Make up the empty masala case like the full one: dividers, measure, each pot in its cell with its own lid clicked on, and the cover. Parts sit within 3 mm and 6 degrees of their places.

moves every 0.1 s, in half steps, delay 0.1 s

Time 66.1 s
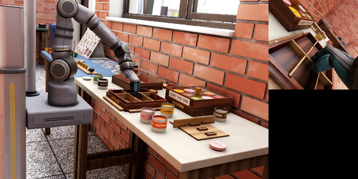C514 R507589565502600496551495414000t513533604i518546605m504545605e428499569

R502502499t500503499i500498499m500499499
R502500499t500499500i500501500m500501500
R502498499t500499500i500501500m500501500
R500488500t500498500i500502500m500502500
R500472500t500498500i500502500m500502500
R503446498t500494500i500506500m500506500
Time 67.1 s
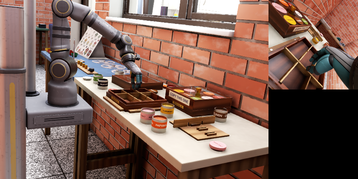C514 R509577562502600496551495414017t513525604i518553605m504554605e423499569

R589470398501502502500
R597480390
R599488386502504499500
R601494384
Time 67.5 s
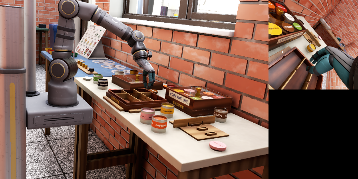C514 R523572547501600497550497413018t513524604i518554605m504555605e432499566

R600498383502504499500
R601500384e596530448
R601502384503502500500
R601504384503502500500
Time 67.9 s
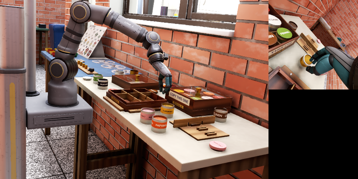C514 R541572527500600498548498412018t513524604i518554605m504555605e450504558

R601506384
R598510387502502499500
R596514391
R582522403502504499500
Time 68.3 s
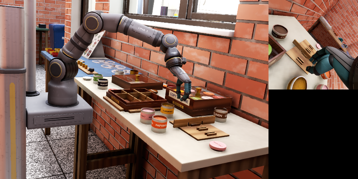C514 R554573511499600500547500412018t513524604i518554605m504555605e462511551

R568528421
R544530449
R525526474
hold
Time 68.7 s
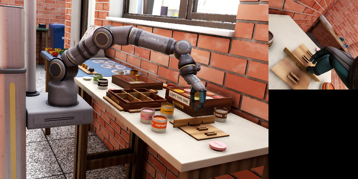C514 R565577498499600501546501411018t513524604i518554605m504555605e475526543

R504508499
hold
hold
hold
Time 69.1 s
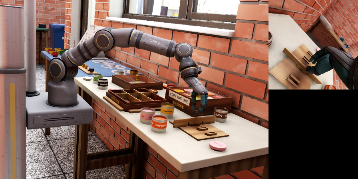C514 R565578498500600500546500411018t513524604i518554605m504555605e476526543

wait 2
R500522500
R500544500
R500560500
R500560500
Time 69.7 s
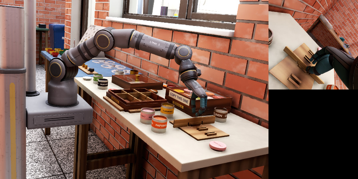C514 R565582498500600500546500411018t513524604i518554605m504555605e476526543

R500544500
hold
hold
hold
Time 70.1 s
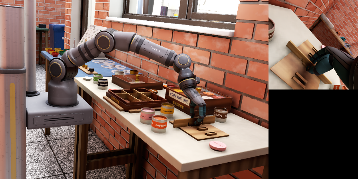C514 R565589498500600500546500411018t513524604i518554605m504555605e477528543

hold
Rt500503500i500498500m500498500
Rt500505500i500496500m500495500
hold
Rt499505500i500496500m500495500
Rt499504500i500496500m500495500
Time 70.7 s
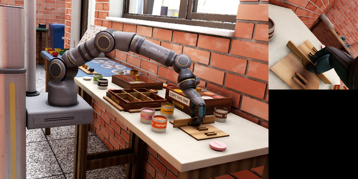C514 R565589498500600500546500411009t513529604i518551605m504550605e477528543

Rt500504500i500496500m500495500
Rt500505500i500495500m500495500
Rt500500499i500495500m499500500
Rt500502499i500498500m500499499
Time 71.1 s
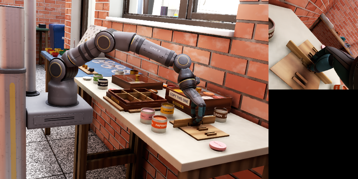C514 R565589498500600500546500411003t513531605i518547605m504546606e477528543

Rt501507498i499498499m500498499
Rt501512496i499496497m500496498
Rt501514495i499494497m500495498
Rt501512496i500493497
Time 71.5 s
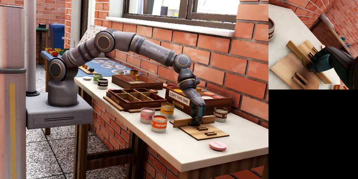C514 R565589498500600500546500411001t513532604i517546605m503546605e477528543

hold
hold
Rt502511496
Rt503511496
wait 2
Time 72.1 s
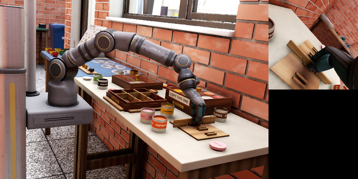C514 R565589498500600500546500411000t513533604i518546605m503546605e477528543

Rt502511496
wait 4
R500488500
R500474500
R500448500
R498426504
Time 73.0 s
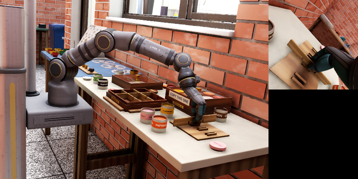C514 R565587498500600500546500411000t513533604i518546605m503546605e477527543

R491404512
R478394524497500500500e468458511
R454412549
R430440573497498500500
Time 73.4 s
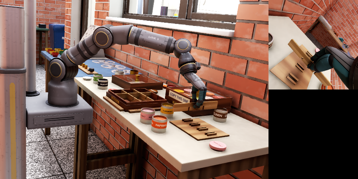C514 R562571501500600499546499411000t514533604i518546605m503545605e472521545

R411470594497498500500
R401488604497498500500
R394498609497498500500
R393502610
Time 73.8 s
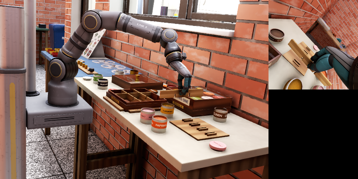C514 R550567514501600498547497412000t514533604i518546605m503545605e461510551

R393504610497498500500
R396506611
R394510609
R396514608498500501500
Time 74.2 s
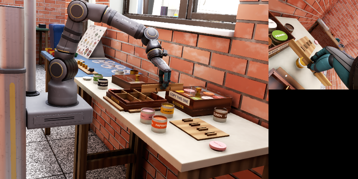C514 R534567531503600496548495412000t514533604i518546605m503545605e444501561

R403524600498498501500
R414534589
R438544567498500501500
R460550543
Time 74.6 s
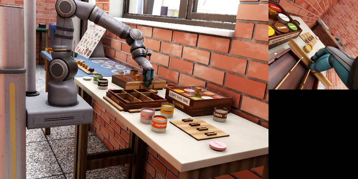C514 R518571547503600495548494413000t514533604i518546605m503545605e429499567

R480542523
R492530509
R498516504
hold
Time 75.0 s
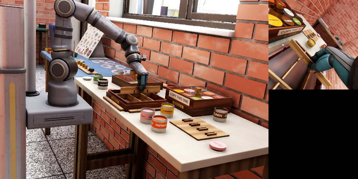C514 R514577551503600494548494412000t514533604i518546605m503545605e427499568

hold
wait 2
R503502500500496503500
R503504500499492506500
R503506500499490508500
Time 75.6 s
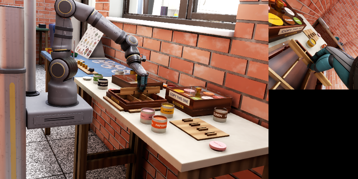C514 R514578551502600495548494413000t514533604i518546605m503545605e428499568

R501508502499490508500
R501508502
R501510502498496504500
R500510500
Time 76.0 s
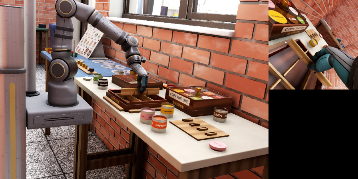C514 R514579551499600494553496415000t514533604i518546605m503545605e428499567

R502510499
R502508499
R503506498
R505506496
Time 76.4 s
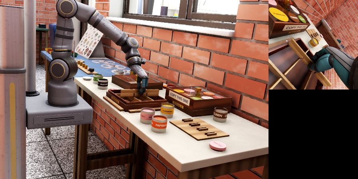C514 R514580551498600493554495416000t514533604i518546605m503545605e430499567

R504504495
R505504496
R504504499
R504506499502500499500
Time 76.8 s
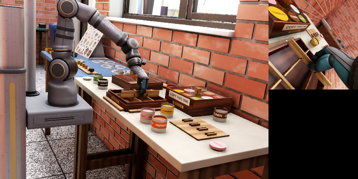C514 R515581550498600493554495416000t514533604i518546605m503545605e430499567

R503506500502500496500
R501506502
R500504503
R499504506500500497500
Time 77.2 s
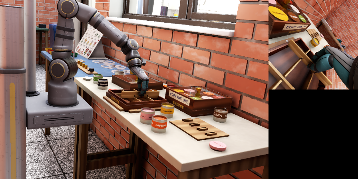C514 R515582550499600494554495416000t514533604i518546605m503545605e431499567

R499504506
R500506503503500498500
R500506497503500498500
hold
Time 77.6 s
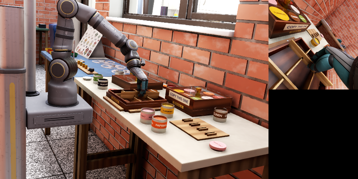C514 R515583551500600495553495416000t513533604i518546605m503545605e430499567

hold
hold
hold
R500508500500500497500
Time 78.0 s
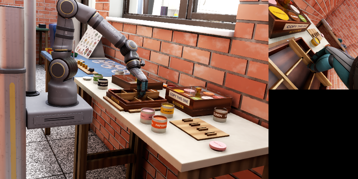C514 R515583551501600495553496416000t514533604i518546605m503545605e430499567

R500514500502500496500
R500522500501500494500
R500526500501500494500
R500526500
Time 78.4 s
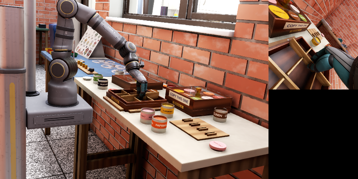C514 R515586551503600496553495415000t514533604i518546605m503545605e430499567

R502520499
R502514499
hold
hold
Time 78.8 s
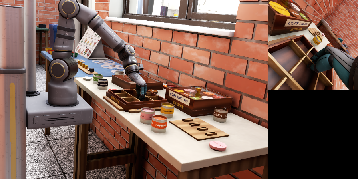C514 R515588551505600496553494415000t514533604i518546605m503545605e432499567

hold
Rt501508497i499495498m500497499
R502500499t500503499i500498499m500499499
Rt500499500i500501500m500501500
R502498499t500499500i500501500
R503488500t500498500i500502500m500502500
R501472502t500498500i500503500m500503500
R501446504500498500500t500495500i500506500m500507500
R498428511501494502500t500490500i500511500m500512500
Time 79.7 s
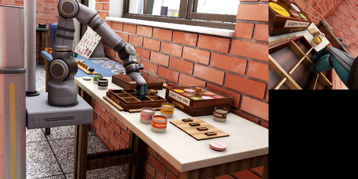C514 R515586551505600496553494416007t513529605i518549605m503548605e429499567

R497422540501484502500t500485500i500515500m500515500
R498430574501474502500t499483500i500517500m500517500e448504517
R496446608501466502500t499482500i500518500m501518500
R494460629501460502500t500487500
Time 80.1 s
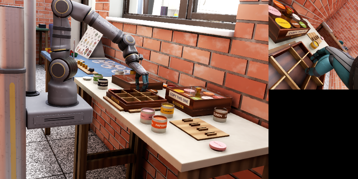C514 R514576556505600497559495419036t513515605i518564605m503564605e423499569

R493472640501458502500
R494480645501458502500
R492486646501458502500m500501500
R492490646502458503500
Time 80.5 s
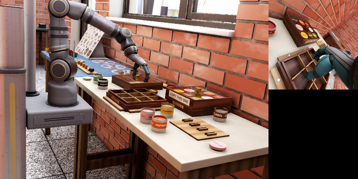C514 R513570577505600498575495434061t513503605i518576605m504576605e419500570

R492494646502458503500
R492496646502458503500
R492498646501458502500
R493498648501458502500
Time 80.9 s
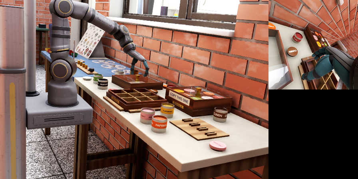C514 R512569603503600499589497455061t513502605i518576605m504576605e425499570

R493498648501458502500
R495500646501458502500
R494500645501458502500
R494502645501458502500
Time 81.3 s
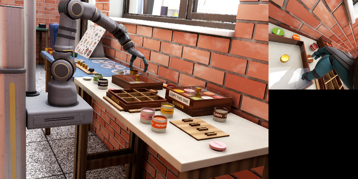C514 R511569623503600500597497474061t513502605i518576605m504576605e434500571

R492502646501458502500
R492504646501458502500
R492504646501456502500
R494506645501458502500
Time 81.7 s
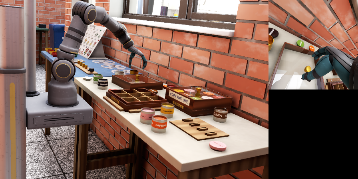C514 R509569646502600500600498497061t513502605i518576605m504576605e448504577

R494510642501458502500e572558569
R495514636501460502500
R496518621501466502500
R496522598500476500500
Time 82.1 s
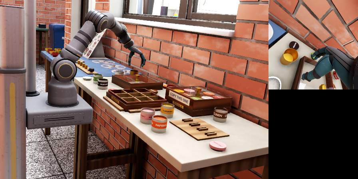C514 R508570669500600500598500520061t513502605i518576605m504576605e459512587

R498524564500486500500
R500522533
R501514512
hold
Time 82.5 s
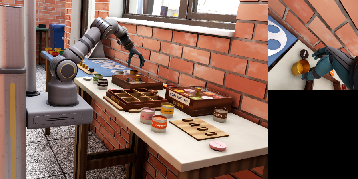C514 R507574682500600499595501530061t513502605i518576605m504576605e463520596

hold
hold
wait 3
R503498498
hold
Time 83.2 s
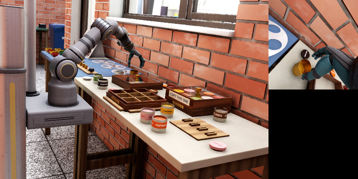C514 R508575683500600500595500530061t513502605i518576605m504576605e463520596

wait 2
R500518497
R500536497
R500550497
R500550500502500499500
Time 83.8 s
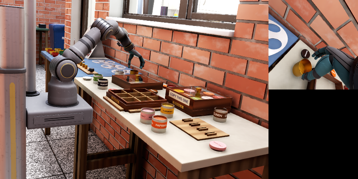C514 R508577682500600500595500530061t513502605i518576605m504576605e464520596

R500536500
hold
hold
hold
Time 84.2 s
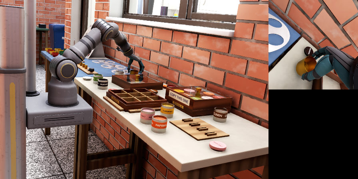C514 R508584683500600500595500530061t513502605i518576605m504576605e464521597

hold
Rt500501500i499496500m500497500
Rt500503500i499494500m500495500
Ri500494500m500495500
Rt500504500i500494500m500495500
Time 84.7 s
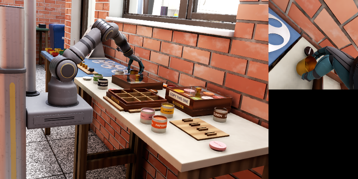C514 R508584682500600500595500530058t513503605i518573605m504574605e464521597

Ri500495500m500495500
Rt499503500i500495500m500495500
Rt499503500i500499500m500495500
Rt500499500m500495500
